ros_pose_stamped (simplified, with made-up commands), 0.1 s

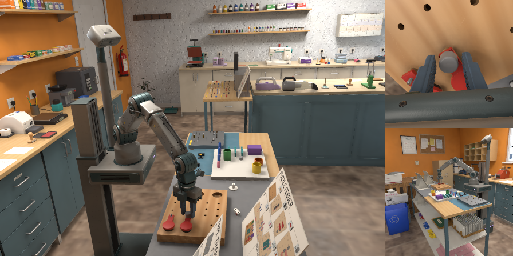R 447 -478 74, -1 0 -100, 87 -50 0, 35. Base. Camera 593 -1512 814, -10 94 -34, 99 9 -4
pose: {position: {x: 0.4475, y: -0.4779, z: 0.0739}, orientation: {x: -0.865, y: -0.502, z: 0.003, w: 0.001}}
gripper: {position: 0.0346}
base: {forward: 0.0000, left: 0.0000, turn_left: 0.000}

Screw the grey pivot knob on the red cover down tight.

pose: {position: {x: 0.4475, y: -0.4782, z: 0.0742}, orientation: {x: -0.893, y: -0.450, z: 0.003, w: 0.001}}
gripper: {position: 0.0218}
